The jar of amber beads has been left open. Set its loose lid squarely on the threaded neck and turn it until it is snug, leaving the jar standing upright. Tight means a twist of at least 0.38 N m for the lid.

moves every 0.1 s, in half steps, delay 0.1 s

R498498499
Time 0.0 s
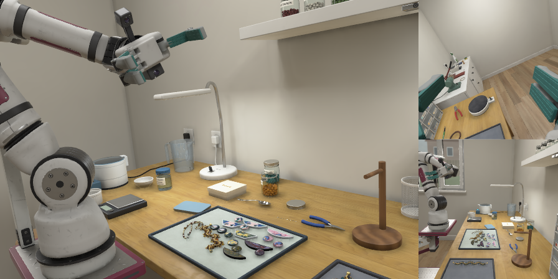C510 R486489387554507416421539453120e373457415

R503500506505498503500
R511502517512494506500
R520506531521490511500
R528510542528486515500
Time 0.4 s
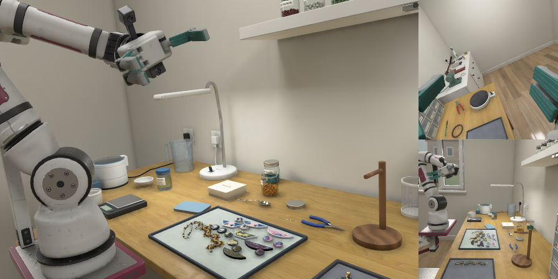C510 R488490391557517419421540453120e373457413

R536514552534482517500
R540518561537478519500
R544524572537474519500
R546528576537472519500
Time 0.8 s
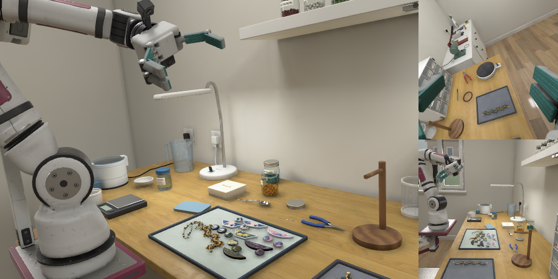C510 R497495405563544436423541452120e378456409

R551532580537470519500
R553536581535468516500
R552540583531468514500
R550542582529468513500
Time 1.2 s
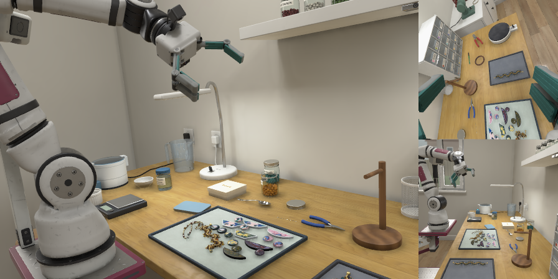C510 R508503423567565465429544446120e388453407

R549544579526470511500
R549546579523470507500
R548550577520472506500
R546552576515472506500
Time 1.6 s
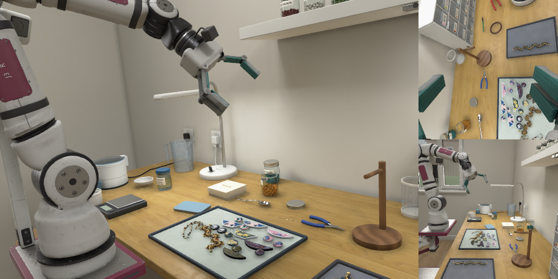C510 R519513440567574491438549439120e401449409

R545554575512472504500
R546556573510474503496
R545558570509474505500
R545560570504474505491
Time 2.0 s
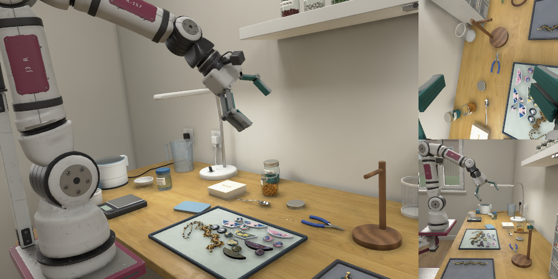C510 R529526457564577510448552432116e415447418

R541560569503476504500
R539564568500478504494
R541564564497478505500
R540568561495478506494
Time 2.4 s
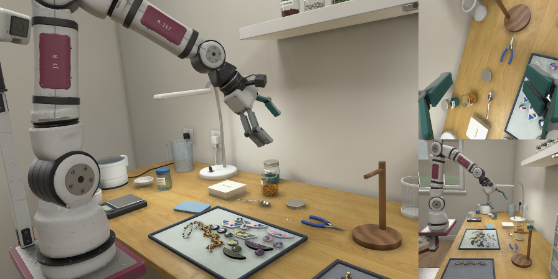C510 R539540473558579520459550424104e431448435

R539570560492478507500
R537572560488478510494
R535574559486476513500
R533578558485476515496
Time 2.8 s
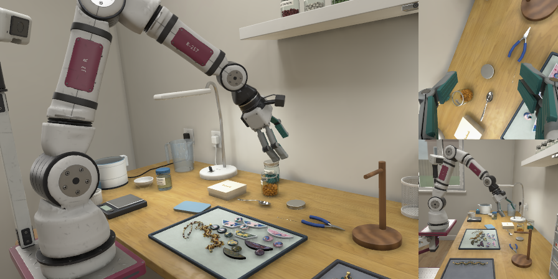C510 R547556486548585522469540414092e448455449

R532580555482476518500
R530580551480474521500
R529582549476472528500
R526582541474474534500
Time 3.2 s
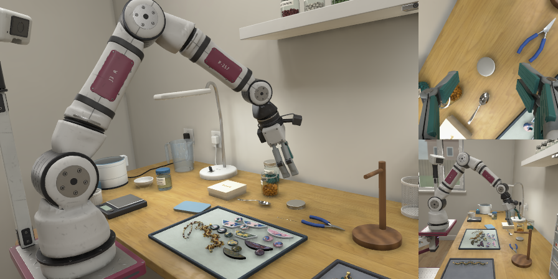C510 R554574498529594516481522404087e467469462

R520574535476476533500
R514558525480478530500
R508540515484484523500e548574534
R503528511489490517500e534558526
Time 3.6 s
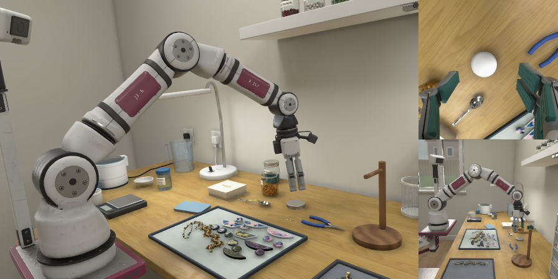C510 R558588504505600502494503400087e482488472

R501514507494494511500
hold
hold
R498496499500500500500
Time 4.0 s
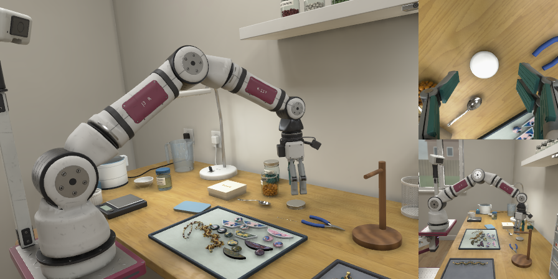C510 R558591505500600500497500400087e484492473

hold
hold
R501510503
R500534509
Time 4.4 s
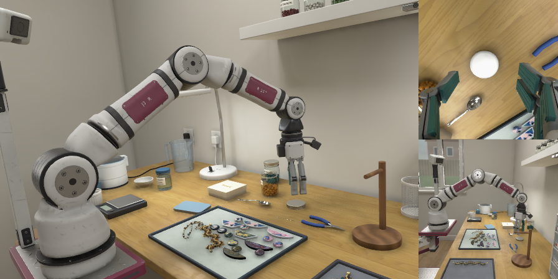C510 R558592505500600500497500400087e485493473

R499550511
R499548506
R500536500
R499520497503500499460
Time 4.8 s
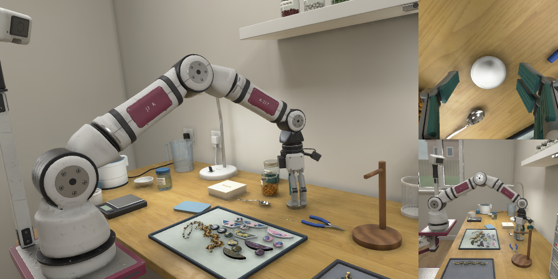C510 R558602507500600500497500400087e488499475

R498508499503496499460
R498500499500488500460
R500498500500488500460
R498498499500494500490
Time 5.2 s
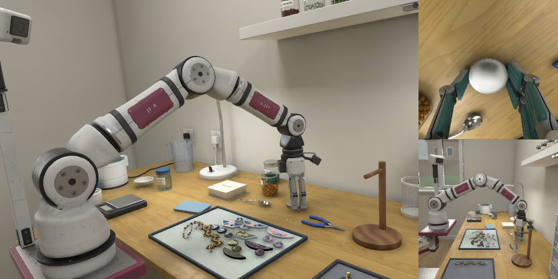C510 R558604507500600500503500400057e488499475

R498498499500500500490
R498498499500500500490
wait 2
R498480499
R498460499500496500500
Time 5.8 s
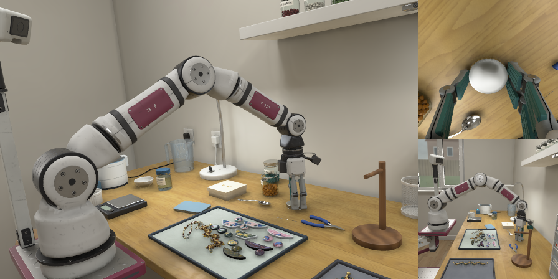C510 R558603507500600501503501400057e488499474

R497438501500494500500
R496426503500492500500e483472498
R494416512500492500500
R487414525500492500500
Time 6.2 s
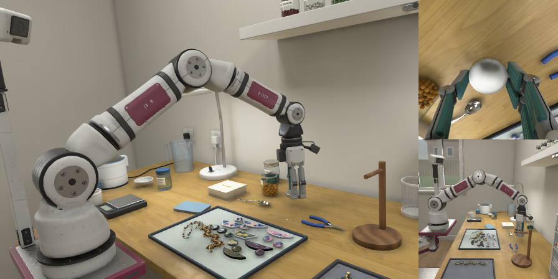C510 R558590507500600501508501400057e484492473

R479428545498490499500
R469448565500490500500
R461472579499490502500
R460484581500490500500
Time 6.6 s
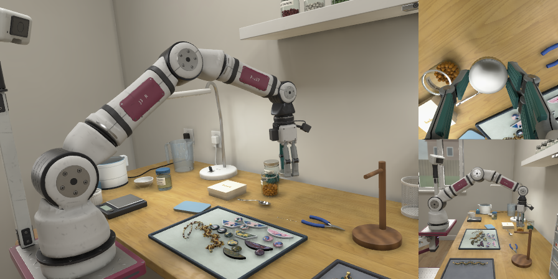C510 R553577518500600500515500401057e480490477

R461496579500490500500
R467498568500492500500
R474502554502494501500
R482500540503496499500
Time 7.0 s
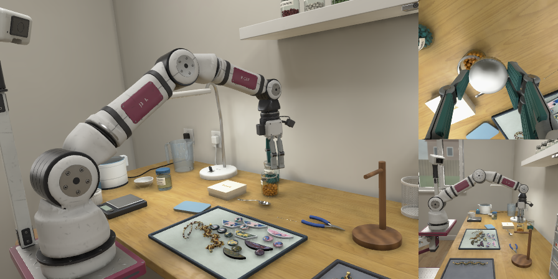C510 R545577535500600500522500402057e477494484

R490500520
R495496504
hold
hold
